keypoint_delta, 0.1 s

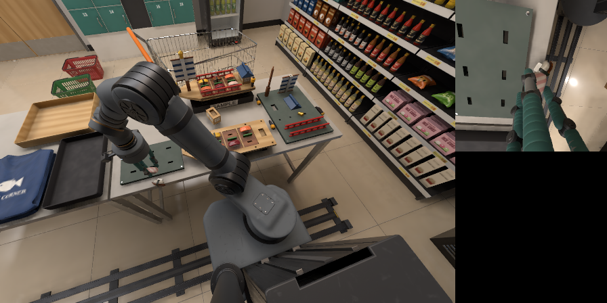R -336 639 309, -2 100 0, 93 2 -38, 39. Base. Camera 728, 0 85 53, 100 0 0

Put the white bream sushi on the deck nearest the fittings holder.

R543477518506501497496500502 B500500500
